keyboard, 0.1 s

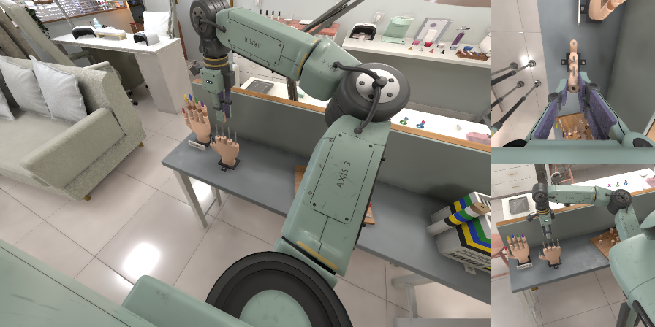R -76 327 500, 0 100 0, 43 0 90, 17. Base. Camera 566, 0 75 66, 100 0 0

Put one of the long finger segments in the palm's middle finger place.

> a2 f2 w1 x7
